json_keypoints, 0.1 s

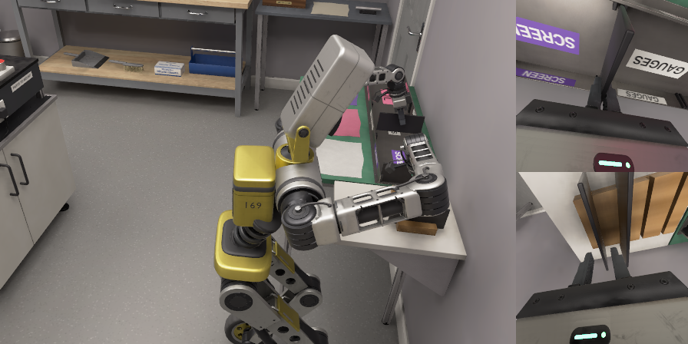R 464 71 110, 34 -5 -94, 13 99 0, 32. L 525 584 105, 34 -5 -94, 13 99 0, 6. Base. Camera -88 -1051 1002, 2 81 -58, 100 0 4
{"right": {"points": [422.7, 76.8, 222.3, 460.2, 45.4, 109.7, 467.1, 96.8, 109.6]}, "left": {"points": [484.1, 589.4, 217.8, 527.0, 596.3, 105.2, 523.6, 570.9, 105.3]}, "base": [0.0, 0.0, 0.000]}

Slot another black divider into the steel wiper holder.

{"right": {"points": [422.7, 76.8, 222.3, 460.2, 45.4, 109.6, 467.1, 96.7, 109.5]}, "left": {"points": [485.2, 588.8, 212.8, 527.9, 592.8, 100.2, 525.2, 573.0, 100.3]}}
